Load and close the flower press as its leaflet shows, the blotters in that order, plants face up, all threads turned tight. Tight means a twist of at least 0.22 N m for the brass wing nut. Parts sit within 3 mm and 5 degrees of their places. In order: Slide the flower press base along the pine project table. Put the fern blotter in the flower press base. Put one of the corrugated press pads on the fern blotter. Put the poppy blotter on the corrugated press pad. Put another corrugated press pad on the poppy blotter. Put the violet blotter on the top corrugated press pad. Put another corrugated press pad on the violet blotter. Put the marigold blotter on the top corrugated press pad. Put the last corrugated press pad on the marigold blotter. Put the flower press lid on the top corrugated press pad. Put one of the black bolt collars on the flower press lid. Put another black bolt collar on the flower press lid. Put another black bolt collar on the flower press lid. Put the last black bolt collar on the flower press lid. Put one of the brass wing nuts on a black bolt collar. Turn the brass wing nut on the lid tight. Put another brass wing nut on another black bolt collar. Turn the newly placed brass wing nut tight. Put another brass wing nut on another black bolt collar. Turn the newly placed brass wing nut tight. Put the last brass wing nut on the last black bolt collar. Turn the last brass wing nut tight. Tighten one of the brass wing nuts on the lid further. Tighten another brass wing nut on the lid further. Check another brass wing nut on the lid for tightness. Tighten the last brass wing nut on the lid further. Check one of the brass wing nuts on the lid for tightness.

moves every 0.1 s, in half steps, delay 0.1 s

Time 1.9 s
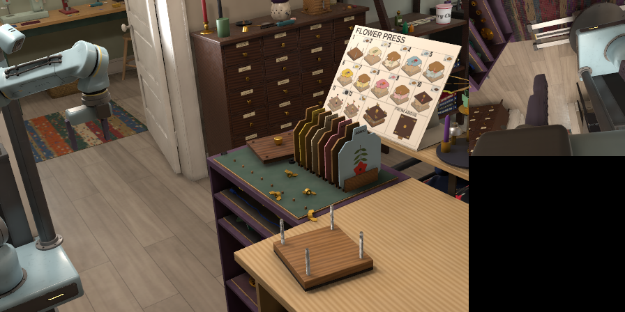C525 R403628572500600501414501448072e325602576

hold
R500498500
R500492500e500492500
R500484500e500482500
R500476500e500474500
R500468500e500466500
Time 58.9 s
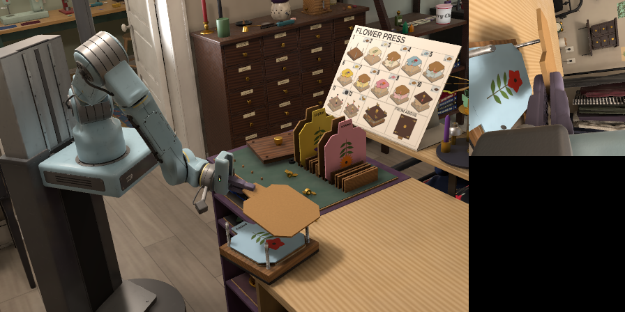C525 R492659542589519459512402482004e415573557

R466516508488502493500
R486506503
hold
hold
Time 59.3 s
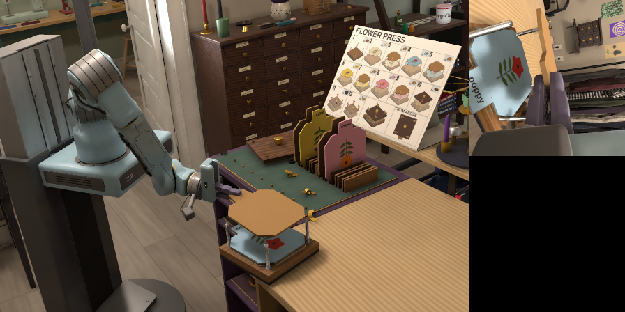C525 R486662543589511457507401489004e411581550

hold
R500510500498500500500
R500524500496500500500
R500544498496500498500
R500558498
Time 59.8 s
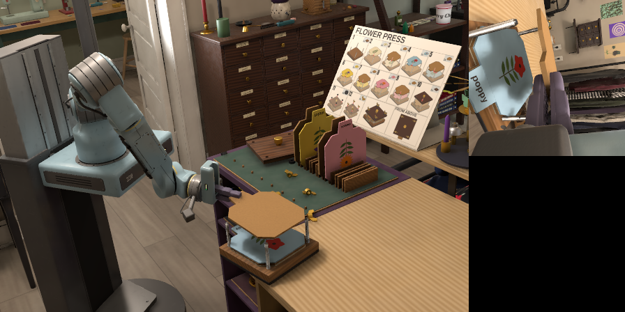C525 R486665543589511456508401491004e411584549

R500560500
R502556502
R500540502
R500522500
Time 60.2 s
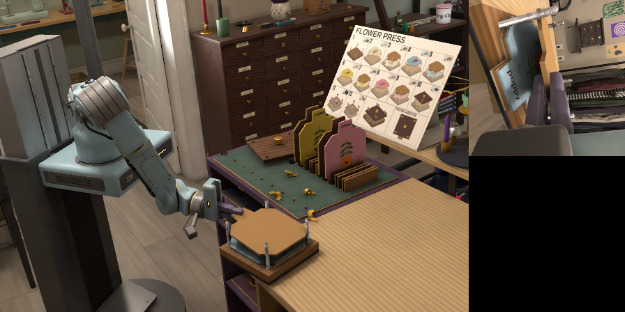C525 R486678543589510456507401491004e414599545

R500508500
hold
hold
R500500500500500500510
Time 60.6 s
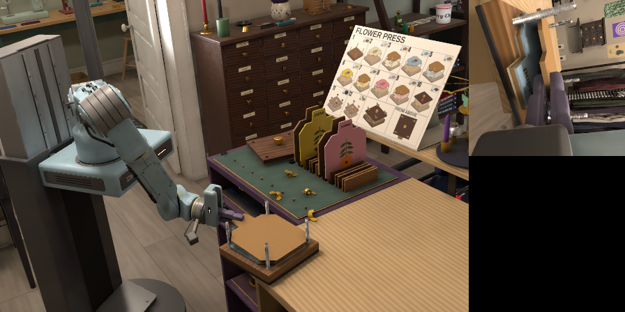C525 R486680543589510456507401491004e414600545

R500500500500500500507
hold
hold
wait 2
R492502508
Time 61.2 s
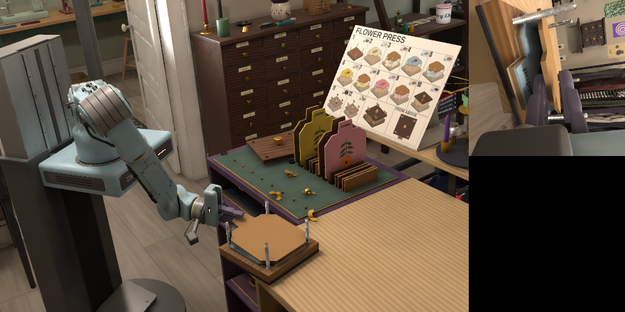C525 R486680543589510456507401491013e414600545

R483504519
R472504532
R470500536
R491492524504498502500
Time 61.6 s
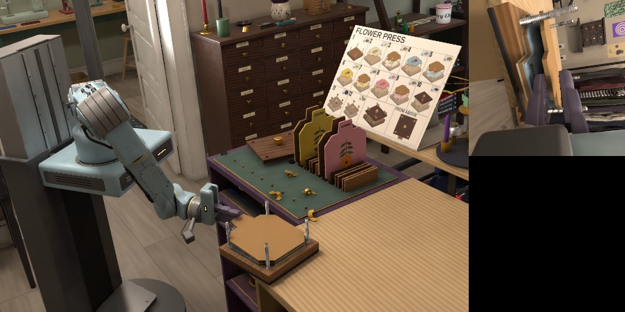C525 R482681547589510456507401491013e412601544

R521484511512496505500
R554466507523492513500
R577450510529490518500e543386560
R587440515533490522500e546376580
